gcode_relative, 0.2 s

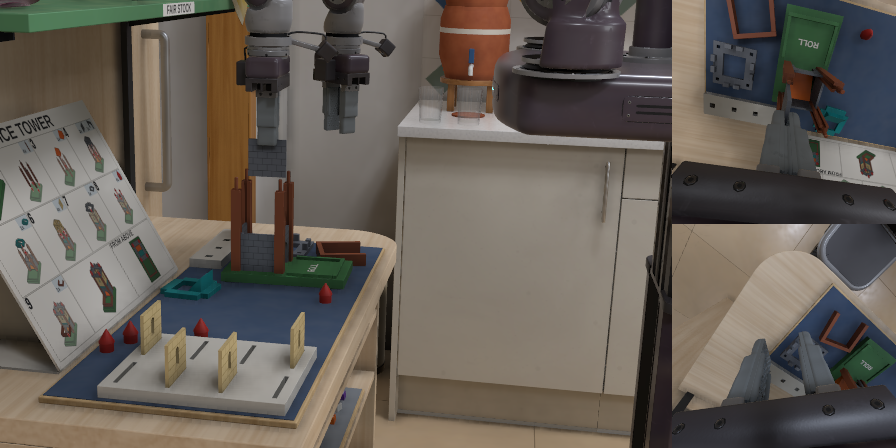R 420 -238 208, 1 0 -100, -76 65 -1, 32. L 489 -12 219, 0 0 -100, -4 100 0, 3. Base. Camera 112 1452 467, 18 -95 -25, -98 -19 2

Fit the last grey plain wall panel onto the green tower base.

T2 G91 G1 X-0.1 Y-0.4 Z-3.9 A0.0 B0.0 C0.0 S0.0
